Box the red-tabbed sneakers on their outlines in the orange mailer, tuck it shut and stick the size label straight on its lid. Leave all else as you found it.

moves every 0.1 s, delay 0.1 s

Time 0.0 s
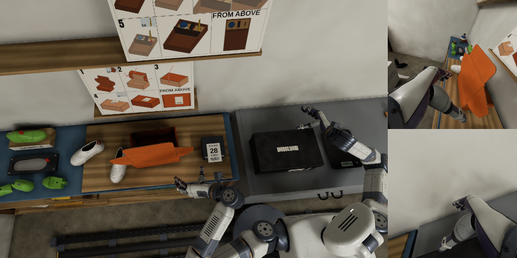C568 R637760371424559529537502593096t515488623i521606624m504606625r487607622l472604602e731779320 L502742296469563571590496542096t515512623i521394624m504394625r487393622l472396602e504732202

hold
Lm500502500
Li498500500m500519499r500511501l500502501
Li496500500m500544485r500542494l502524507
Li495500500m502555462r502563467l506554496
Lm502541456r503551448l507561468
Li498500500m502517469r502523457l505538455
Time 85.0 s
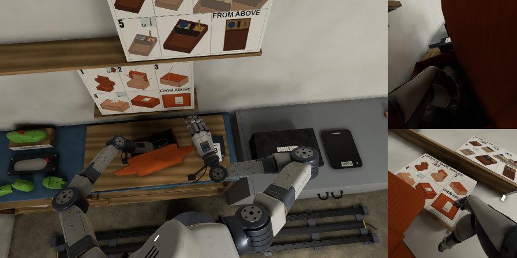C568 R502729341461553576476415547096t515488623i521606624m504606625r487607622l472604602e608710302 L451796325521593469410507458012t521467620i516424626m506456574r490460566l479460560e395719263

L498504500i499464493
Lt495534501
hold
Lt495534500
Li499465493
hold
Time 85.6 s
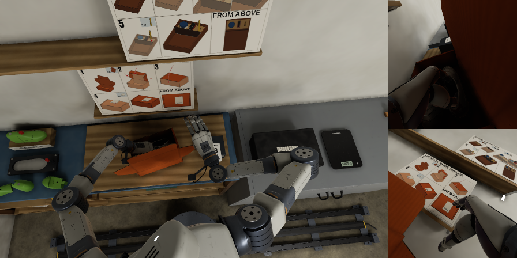C568 R502729341461553576476415547096t515488623i521606624m504606625r487607622l472604602e608710302 L451796325521593469410507458013t521467621i516424626m506456574r490460566l479460560e395719263

Lm500500501
Lt495534500
hold
hold
Lm499501500
Lt495533500i499466493
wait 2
Lt495533500m500499500
hold
Lt495533500i499465494m501499500
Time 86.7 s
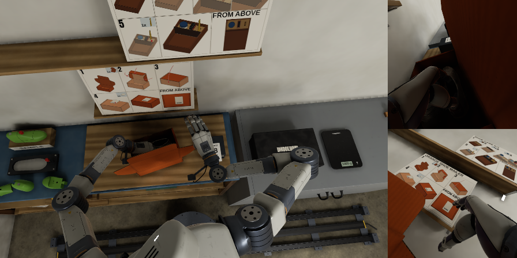C568 R502729341461553576476415547096t515488623i521606624m504606625r487607622l472604602e608710302 L450796324521593469410506458013t520468621i515424626m506456574r490460566l479460560e395720263

Li499464494
Lt495533500
Li499465493
hold
hold
Li500466493
Lm500500499
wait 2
Lm499501500
hold
Lt496533500
hold
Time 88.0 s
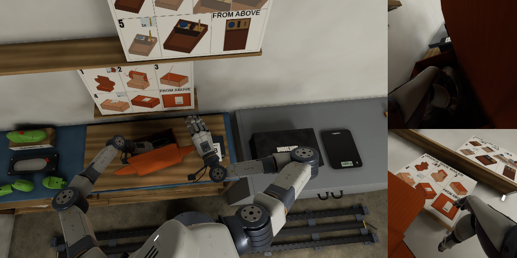C568 R502729341461553576476415547096t515488623i521606624m504606625r487607622l472604602e608710302 L450796325521593469410506458013t519468621i516423626m506457574r490460566l479460560e395720263

Li500465493
hold
Lm501500500
hold
Lm501499501
hold
hold
hold
Lm499500500
hold
Lt497533500i500464493
hold
hold
hold
hold
Lm500500499
hold
hold
Li499465493
Lm501500500
hold
hold
hold
hold
hold
Lm499500501
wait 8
Li500465493m500501500
hold
hold
hold
Lm501499499
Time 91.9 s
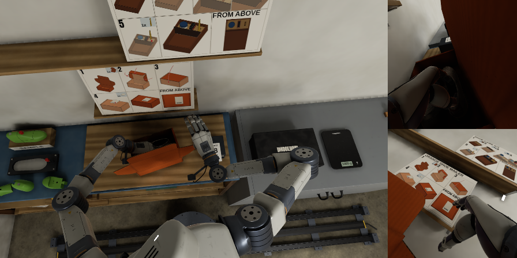C568 R502729341461553576476415547096t515488623i521606624m504606625r487607622l472604602e608710302 L450796325521593469410507458013t520468621i516423626m506456574r490460566l479460560e395720263

hold
Lt497533500
hold
hold
Lm499500501
hold
hold
hold
hold
hold
Lt498533499
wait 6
Lt495520503i498497500
Lt495513504i499509500
Lt495510503i499511499
Lt497498501i500507499
Lt498498500i500505499
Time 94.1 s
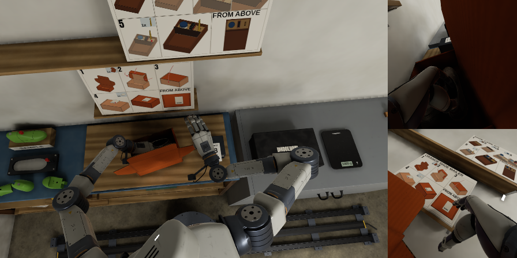C568 R502729341461553576476415547096t515488623i521606624m504606625r487607622l472604602e608710302 L451796325522593469410507458016t517476624i515433625m506457574r490460566l479460560e395720263

Lt498496500i500503500
Li500502500
Lt500484496i502516495m500500498r500500498l500500498
Lt502471489i505529488m500500497r500500497
Lt502472489i505527488m500500497r500500497l501500497
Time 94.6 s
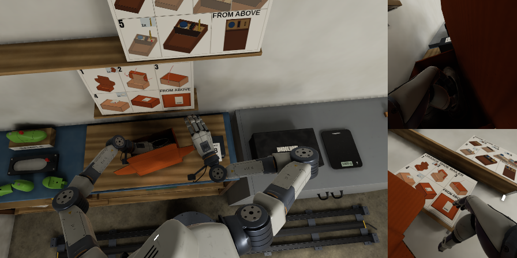C568 R502729341461553576476415547096t515488623i521606624m504606625r487607622l472604602e608710302 L450797325522593469410507458000t516459621i517449621m506456573r490460564l478460558e395720262

Lt499511503i498487504m500500502r500500502l500500501
Lt499513504i497485505m500500502r500500502
Lm500500502l500500502
Lr500500501
R498501497501500500500
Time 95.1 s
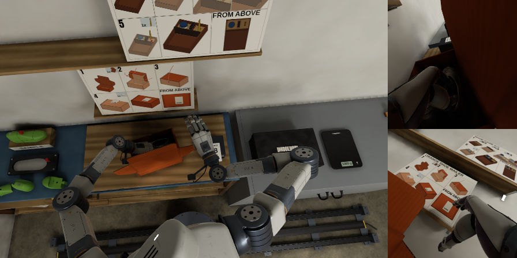C568 R502729341461553576476415547096t515488623i521606624m504606625r487607622l472604602e608710302 L450797324522592469410507458010t515470624i515435626m506456574r490460565l478460559e395720262

R492502486503501500500e489511505 Lt499502500
R484502474505502501500
R474501466507503503500 Lt499501500
R468502464506503503500 L499497500
R463502466504502502500e450543504 L499486500
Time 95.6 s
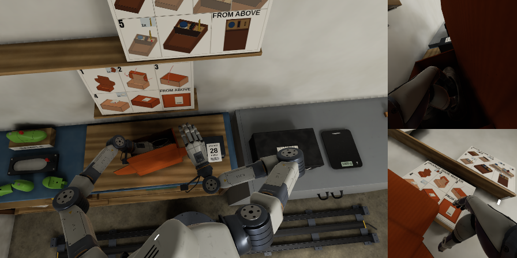C568 R493730328463545581481411541096t515488623i521606624m504606625r487607622l472604602e595724305 L450796325522593469410507458011t515471624i515435626m506456574r490460566l478460559e395720262

R461502469501501501500e448537503 L500475500
R460502472498499500500e449531501 L500467500t500499500
R461504475495498498500e453526499 L500467500
R469505481493497496500e465517499 L500472500
R479504488493497496500e477509500 L500481500
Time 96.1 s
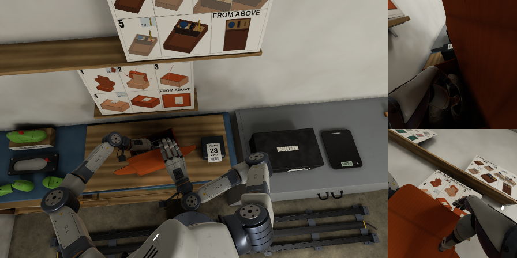C568 R472732314463551578478414545096t515488623i521606624m504606625r487607622l472604602e570739304 L450781324522593469410507458010t515471624i515435626m506456574r490460566l478460559e389712261

R490503495495497498500 L500491500
R497501499498499499500
hold
hold
Li500499500
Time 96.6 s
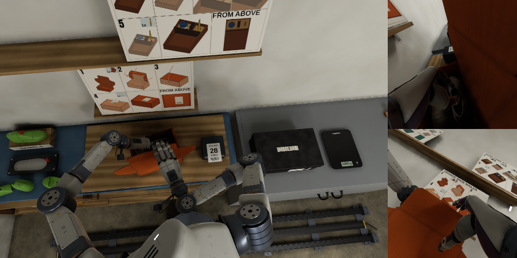C568 R471732313462553576476415548096t515488623i521606624m504606625r487607622l472604602e568740305 L450779325522592469410507458010t515471624i515435626m506456574r490460566l478460559e388711261

Lt500506502i500491502m500500507r500500502
Lt500520502i500479502m499494525r500502516l501503508
Lt500533500i502467499m498469544r498483545l500497531
Lt500534497i505469496m499446541r497453553l496470547
Li505480496m500450524r498439536l491439535
Li502491498m499468507r500454511l492444513
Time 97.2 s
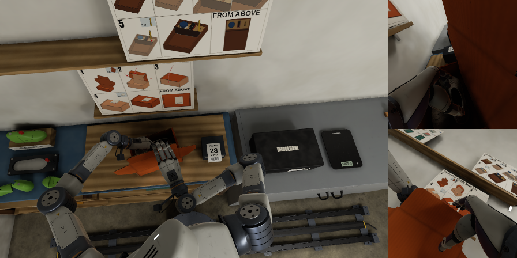C568 R471732313462553576476415548096t515488623i521606624m504606625r487607622l472604602e568740305 L450779325522592469410507458096t515510624i520395624m505404626r487411624l472418610e388711261

Li501497499m499485500r500479499l499469497
Lr500488498l501488494
Li501501500l501493496
Ll500494497
Ll500499500
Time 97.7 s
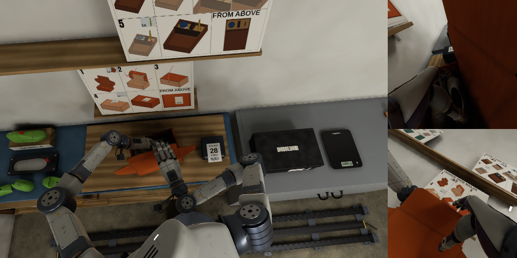C568 R471732313462553576476415548096t515488623i521606624m504606625r487607622l472604602e568740305 L450779325522592469410507458096t515512623i521395624m504394625r488393622l472396602e388711261

Ll500499500
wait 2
L492491505501494496500
L482481509501488492500
L472471513501481488500
L469467513502476486500
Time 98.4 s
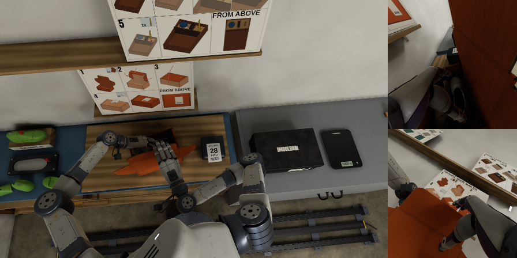C568 R471733313462553576476415548096t515488623i521606624m504606625r487607622l472604602e568740305 L446774327532591473416514448096t515512623i521395624m504394625r488393622l472397603e383710256

L468464511502473484500
L470463508502472483500
L473464504502473482500
L477467500501474482500
L479469496501473482500
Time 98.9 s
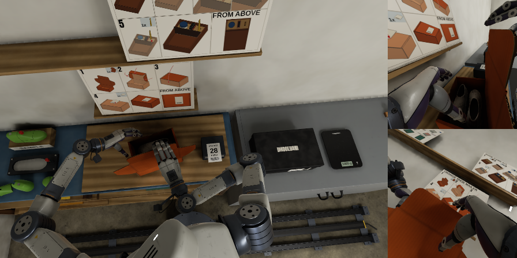C568 R471732313462553576476415548096t515488623i521606624m504606625r487607622l472604602e568740305 L432755332564577499456536418096t515512623i521395624m504394625r488393622l472397603e371710235

L482472492501473482500
L484475488500474481500
L487478485499474481500
L490482482499474481500
L493487480498475482500
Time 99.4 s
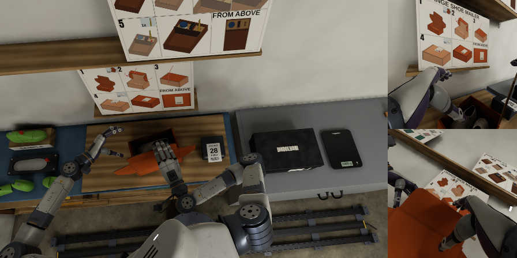C568 R471732313462553576476415548096t515488623i521606624m504606625r487607622l472604602e568740305 L423740328577554534511541410096t515512623i521395624m504394625r488393622l472397603e367712211

L495492478497477483500
R500502500 L497496477497477484500
R500512500 L499501475496476485500
R499522502 L500504473496475485500e527533460
R496519511496500499500 L502508472496474485500e533535463
